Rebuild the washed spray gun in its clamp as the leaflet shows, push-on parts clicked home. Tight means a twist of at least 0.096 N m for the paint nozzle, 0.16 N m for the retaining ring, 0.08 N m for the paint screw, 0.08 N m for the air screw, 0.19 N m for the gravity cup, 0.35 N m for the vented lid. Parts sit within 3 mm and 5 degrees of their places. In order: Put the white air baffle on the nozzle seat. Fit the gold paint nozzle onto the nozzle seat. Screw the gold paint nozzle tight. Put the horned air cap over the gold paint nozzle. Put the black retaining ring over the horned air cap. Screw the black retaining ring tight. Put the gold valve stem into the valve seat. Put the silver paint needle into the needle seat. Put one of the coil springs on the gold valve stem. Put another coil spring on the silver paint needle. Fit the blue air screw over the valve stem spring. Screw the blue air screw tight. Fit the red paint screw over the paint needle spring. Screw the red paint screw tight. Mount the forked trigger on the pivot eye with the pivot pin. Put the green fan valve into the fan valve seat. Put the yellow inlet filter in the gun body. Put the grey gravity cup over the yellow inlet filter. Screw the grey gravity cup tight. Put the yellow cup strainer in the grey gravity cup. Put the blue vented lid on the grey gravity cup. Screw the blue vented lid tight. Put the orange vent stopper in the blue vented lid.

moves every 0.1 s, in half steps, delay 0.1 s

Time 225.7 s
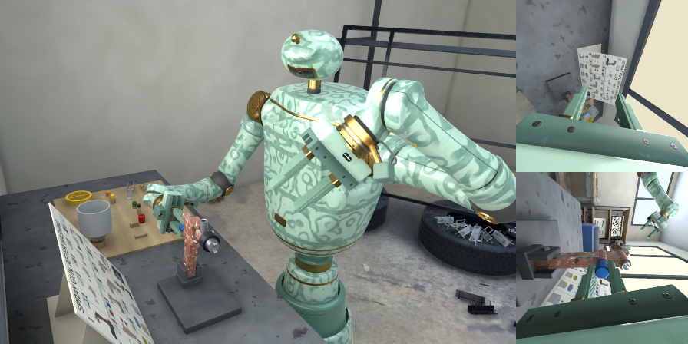C522 R460635479553499415521403514022e473647583 L514570400429571497431430479052e611573413

hold
R504502498
hold
R503500496
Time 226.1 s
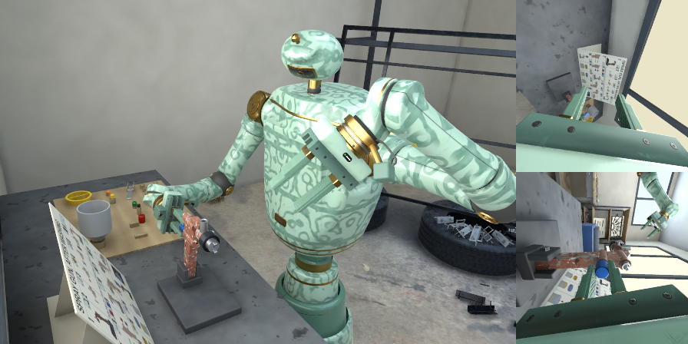C522 R460635479553499415521403515022e474647583 L514570400429571497431430479052e611573413

R500500496
hold
R500498496
hold
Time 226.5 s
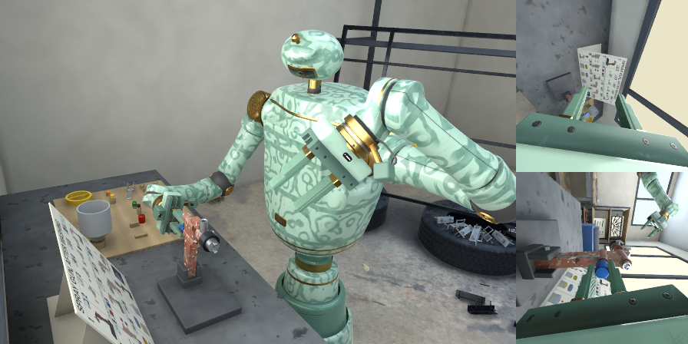C522 R460635479553499415521403515022e473647582 L514570400429571497431430479052e611573413

R503496496
R505496497
R506498499
hold
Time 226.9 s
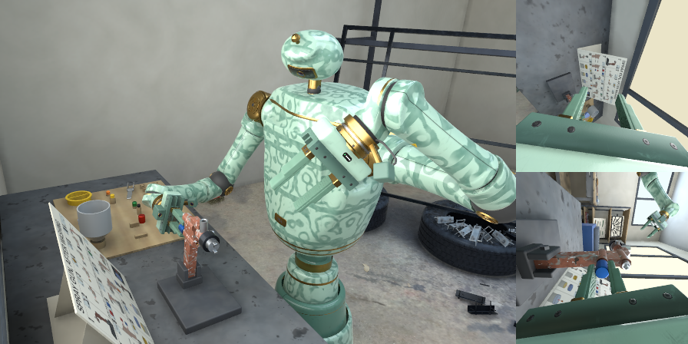C522 R460635479553499415521403514022e473647583 L514570400429571497431430479052e611573413

hold
hold
R506498499
R507498501
R507498501
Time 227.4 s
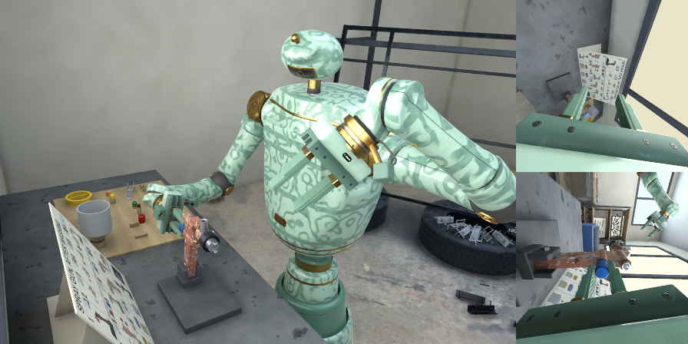C522 R460635479553499415521403514022e473647583 L514570400429571497431430479052e611573413

R507500501
R504502500
R504502498
R503502496
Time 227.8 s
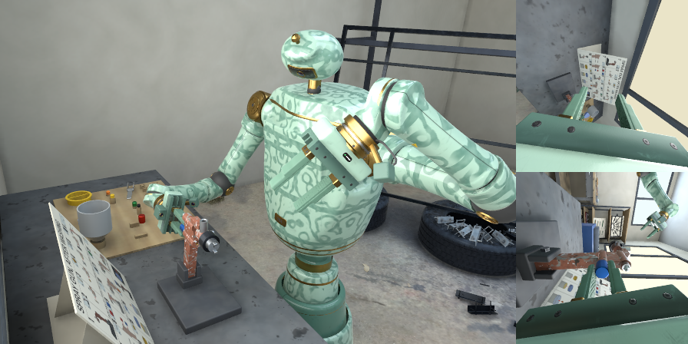C522 R461635479553499415521403515022e474647583 L514570400429571497431430479052e611573412

R500502496
hold
R500500496
R499500494
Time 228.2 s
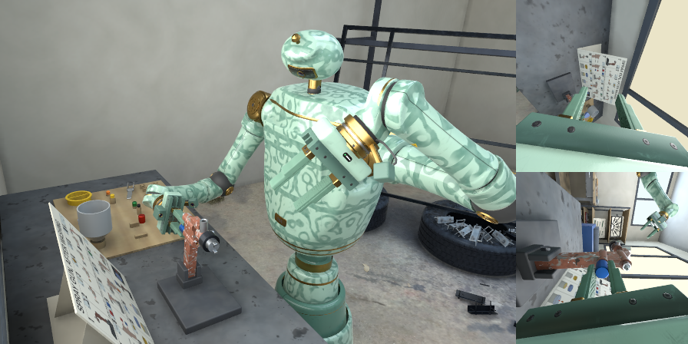C522 R460635479553499415521403515022e473647583 L514570400429571497431430479052e611573413

R499498494
R500496496
hold
R504496498
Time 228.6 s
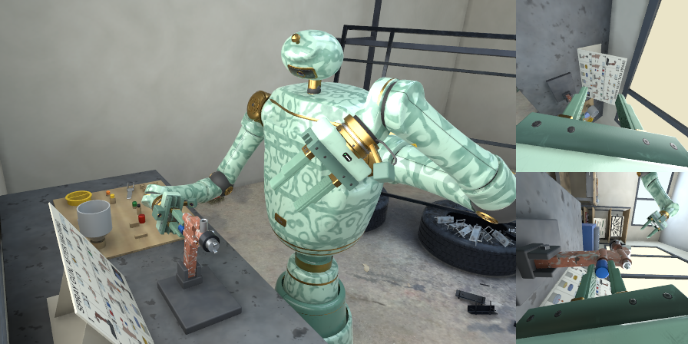C522 R460635479553499415521403515022e473647582 L514570400429571497431430479052e611573413

R506494499
hold
R505498502
hold
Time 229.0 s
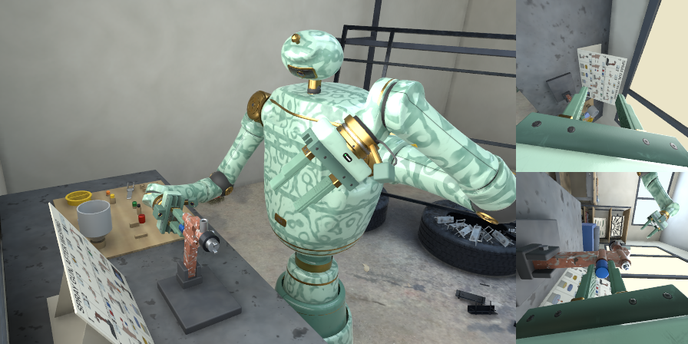C522 R460635478553499415521403514022e473647583 L514570399429571497431430479052e611573412

R508500502
hold
R504500500
hold
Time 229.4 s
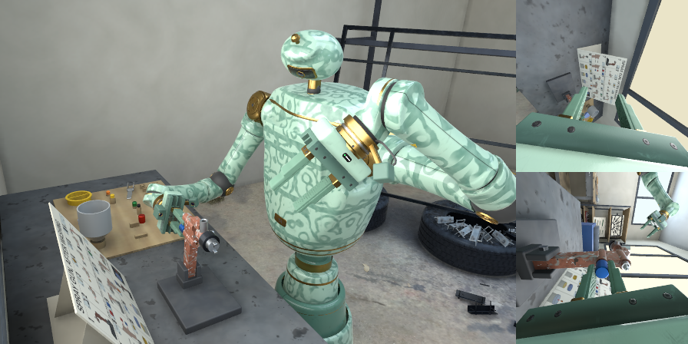C522 R460635479553499415521403515022e474647583 L514570399429571497431430479052e611573412

hold
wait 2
R504500500504498495500
R504498498524498465500
R504496498545498431500
